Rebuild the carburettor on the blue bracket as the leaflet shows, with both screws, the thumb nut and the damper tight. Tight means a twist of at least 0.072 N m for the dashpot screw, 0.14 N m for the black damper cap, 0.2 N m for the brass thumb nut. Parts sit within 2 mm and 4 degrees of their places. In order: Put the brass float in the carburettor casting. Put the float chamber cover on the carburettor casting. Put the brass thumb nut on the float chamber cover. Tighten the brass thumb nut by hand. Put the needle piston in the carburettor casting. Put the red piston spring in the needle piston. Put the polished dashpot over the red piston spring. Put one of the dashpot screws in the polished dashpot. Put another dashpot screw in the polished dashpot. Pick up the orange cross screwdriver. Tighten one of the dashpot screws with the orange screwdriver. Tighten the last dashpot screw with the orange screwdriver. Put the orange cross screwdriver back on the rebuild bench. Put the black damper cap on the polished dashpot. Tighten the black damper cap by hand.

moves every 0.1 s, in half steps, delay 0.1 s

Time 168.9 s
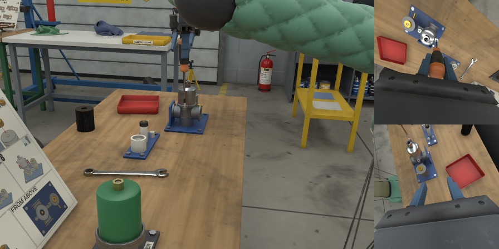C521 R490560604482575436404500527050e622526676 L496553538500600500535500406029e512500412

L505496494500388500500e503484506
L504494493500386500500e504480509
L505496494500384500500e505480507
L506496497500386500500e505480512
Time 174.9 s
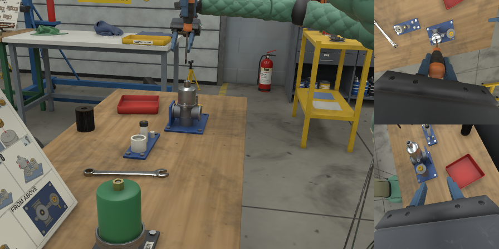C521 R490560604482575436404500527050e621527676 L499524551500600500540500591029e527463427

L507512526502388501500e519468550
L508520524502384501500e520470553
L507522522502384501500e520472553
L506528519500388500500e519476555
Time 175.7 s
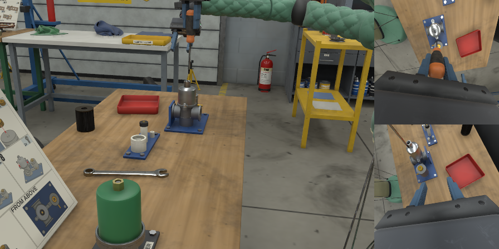C521 R490561604482575436404500527050e621527676 L500536560500600500411500546029e539448442

L502554496500480500500
L500558496
L501552498
L503536499
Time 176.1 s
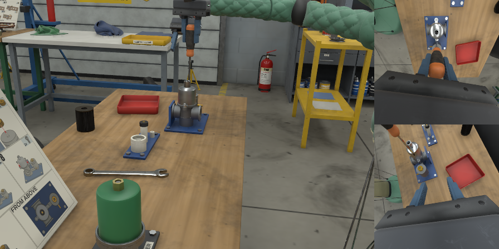C521 R490560604482575436404500527050e621526676 L500547560500600499407500537029e537450445

L504526497e485522521
L504512497
hold
L502496496
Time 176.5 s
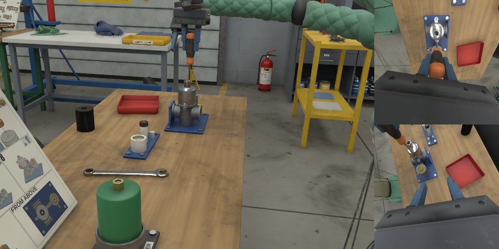C521 R490560604482575436404500527050e621526676 L501552560500600500407500538029e535452446

hold
hold
hold
L502500496500512500500
L502504496500524500500
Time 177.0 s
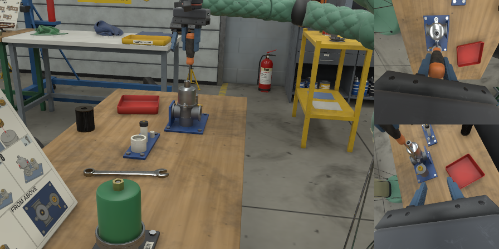C521 R490560604482575436404500527050e621526676 L500552560500600500408500538029e535452445

L502506496500534500500
L504502497501542498500e476534503
L505500496501554498500
L505500494500564500500
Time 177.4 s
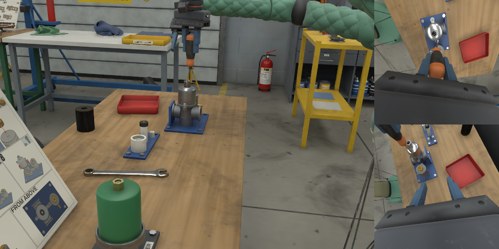C521 R490560604482575436404500527050e621526676 L501554560500600500421500562029e532456443

L504500493500568500500e468544497
L503500495500570500500e470544498
L502500492500588500500e467552494
L502500492500608500500e463560492
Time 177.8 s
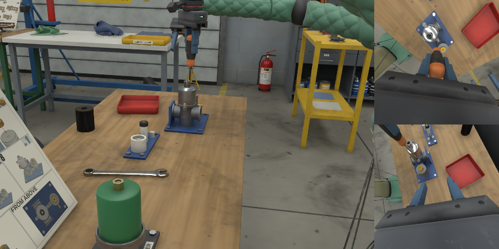C521 R490560604482575436404500527050e621526676 L501554560500600500462500593029e526463439

L500502491500618500500e462564491
L500502491500622500500e463564492
L500502491500618500500e468562497
L499500493500614500500e471558499
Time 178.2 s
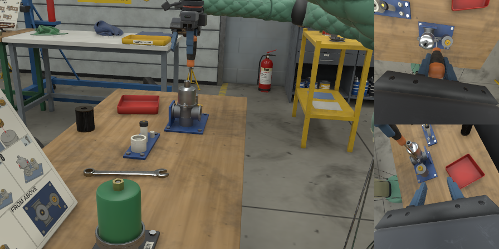C521 R490560604482575436404500527050e621526676 L501554558500600500545500590029e520474435

L499500493500616500500
L497500494500614500500e475554505
L496500495500616500500
L496500495499616502500e479550510
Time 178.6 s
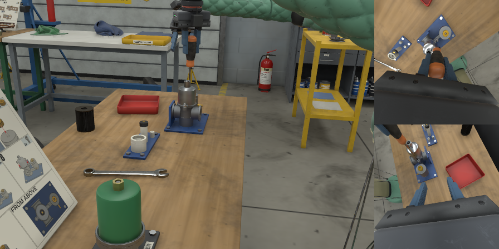C521 R490560604482575436404500527050e621526676 L500554558500600500596499527029e516483432

L496500498499618502500e481546510
L496500498499614502500
L497500501499612502500e483546516
L497500501500612500500e486540513
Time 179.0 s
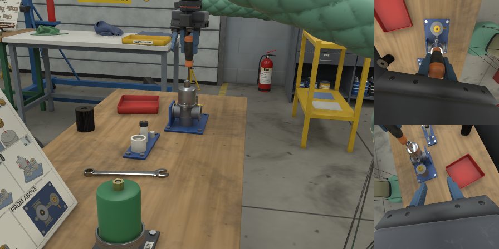C521 R490560604482575436404500527050e621526676 L499554558500600500584500446029e513491432

L497500501500616500500
L499500502500614500500e486542518
L501500503499616502500e488538519
L501500503500616500500e490534520
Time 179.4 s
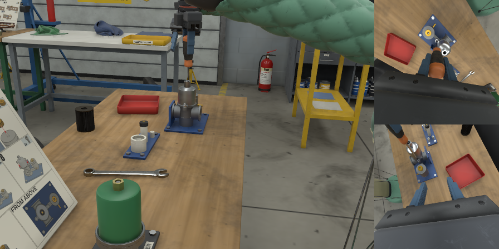C521 R490560604482575436404500527050e621526676 L498554559500600500515500401029e511498432

L501500503500602500500
L502500501500574500500
L503500499499550502500
L503500499499540502500e496514516
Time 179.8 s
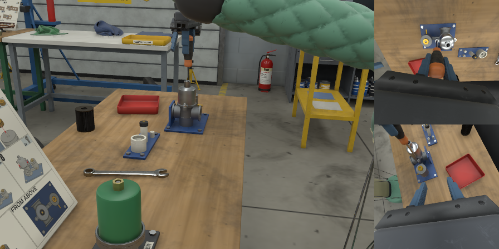C521 R490560604482575436404500527050e621526676 L498554560501600500453500412029e510502433

L503500499499538502500
L503500499499538502500
L503500499499540502500e497514514
L503500499500548500500
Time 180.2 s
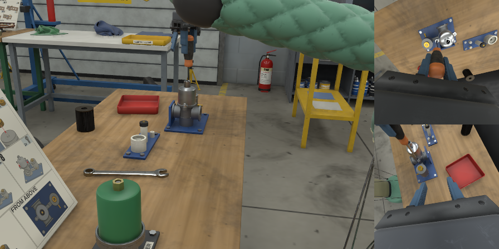C521 R490560604482575436404500527050e621526676 L499554560500600500433500426029e509503433

L504500500500554500500
L504500500499538502500e497512514
hold
hold
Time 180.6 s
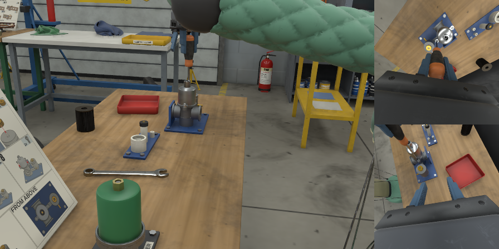C521 R490560604482575436404500527050e621526676 L499554560500600500412500453029e509505434

hold
L501494498
L502488496500494500500
L502486496499474502500
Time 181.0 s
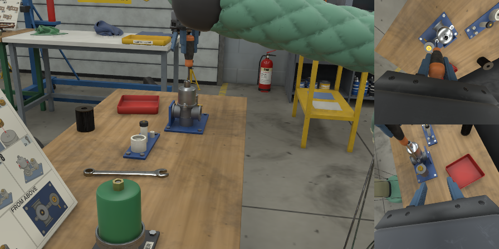C521 R490560604482575436404500527050e621526676 L499554560501600500412500453029e509505434

L500490496501450503500e502492510
L500494496501420503500e503488508
L499496493500398500500
L499496493500388500500e504486509
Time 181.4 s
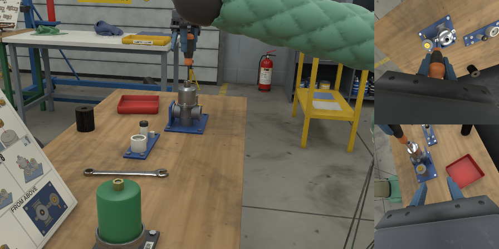C521 R490560604482575436404500527050e621526676 L499553560499600500440499420029e510501433

L499496493500388500500e506480505
L502496492502388501500
L502496492502390501500e505482507
L503496490500390500500e507478508
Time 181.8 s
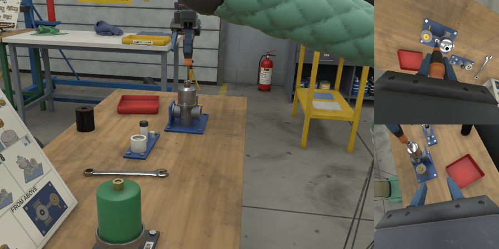C521 R490560604482575436404500527050e621526676 L498553559500600500518500402029e512495432

L505494491500388500500e508476511
L505496494500388500500e507478513
L507498495500388500500e507478513
L507496495500388500500e508478515
